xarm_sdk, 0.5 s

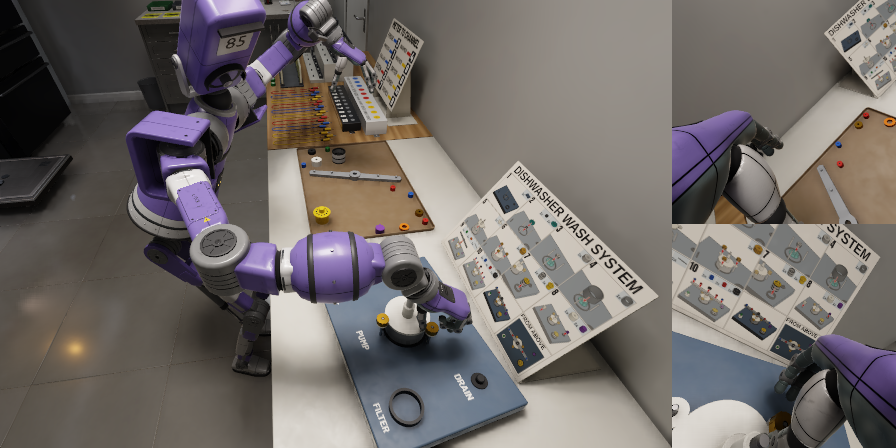R 638 -413 104, 0 0 -100, 100 5 0, 39, tips 11 17 124, 24 71 125, 6 71 126, -10 40 66. L 417 238 334, 0 0 -100, -100 0 0, 96, tips 15 12 123, 21 -106 124, 4 -106 125, -13 -107 122. Base. Camera 470 -827 730, -7 74 -66, 100 9 -1
right.set_servo_cartesian([637.6, -412.6, 104.4, -179.7, 0.2, 92.9])
right.set_gripper_position(348)
right.move_thumb(10.8, 16.5, 124.5)
right.move_index(23.8, 70.7, 125.4)
right.move_middle(6.1, 70.9, 125.6)
right.move_ring(-9.8, 40.2, 66.0)
left.set_servo_cartesian([417.5, 237.9, 333.7, -180.0, 0.0, -89.9])
left.set_gripper_position(850)
left.move_thumb(15.1, 12.0, 123.1)
left.move_index(21.1, -105.7, 124.2)
left.move_middle(4.0, -106.2, 125.3)
left.move_ring(-12.5, -106.9, 121.6)
base.move(0.0, 0.0, 0.0)

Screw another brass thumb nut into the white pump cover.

right.set_servo_cartesian([664.2, -419.5, 104.1, -180.1, 0.1, 93.1])
right.set_gripper_position(207)
right.move_thumb(16.2, 32.2, 122.6)
right.move_index(23.8, 70.6, 125.4)
right.move_ring(-9.8, 40.2, 66.1)
left.set_servo_cartesian([418.6, 238.4, 333.3, -180.1, 0.0, -89.9])
base.move(0.0, 0.2, 0.1)
